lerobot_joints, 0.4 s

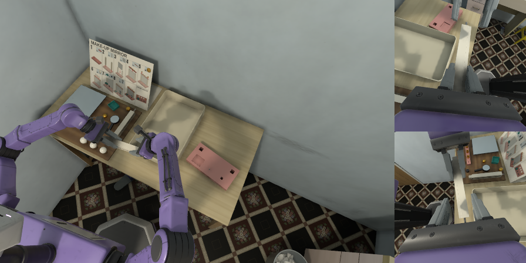R joints 156 26 26 101 31 -64 114, 491 -67 1083, 0 71 -70, 100 0 0, 51. L joints 84 45 114 103 88 86 -56, 490 41 1041, 0 -69 -72, -100 -2 2, 27. Torso joints 675. Base. Camera 236 -387 1935, 43 11 -89, 33 -94 4
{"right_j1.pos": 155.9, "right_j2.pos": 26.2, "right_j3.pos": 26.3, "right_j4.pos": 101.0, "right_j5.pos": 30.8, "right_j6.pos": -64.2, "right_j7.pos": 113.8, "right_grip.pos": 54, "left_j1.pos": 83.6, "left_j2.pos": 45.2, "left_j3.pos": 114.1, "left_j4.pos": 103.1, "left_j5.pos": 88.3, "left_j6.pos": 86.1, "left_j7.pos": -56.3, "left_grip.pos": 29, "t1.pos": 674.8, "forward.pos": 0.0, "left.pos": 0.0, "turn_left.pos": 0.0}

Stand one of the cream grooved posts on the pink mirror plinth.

{"right_j1.pos": 156.0, "right_j2.pos": 25.8, "right_j3.pos": 26.2, "right_j4.pos": 100.9, "right_j5.pos": 30.7, "right_j6.pos": -64.3, "right_j7.pos": 114.2, "right_grip.pos": 54, "left_j1.pos": 83.0, "left_j2.pos": 45.1, "left_j3.pos": 114.4, "left_j4.pos": 103.2, "left_j5.pos": 88.7, "left_j6.pos": 85.3, "left_j7.pos": -57.5, "left_grip.pos": 18, "t1.pos": 674.8, "forward.pos": 0.0, "left.pos": 0.0, "turn_left.pos": 0.0}
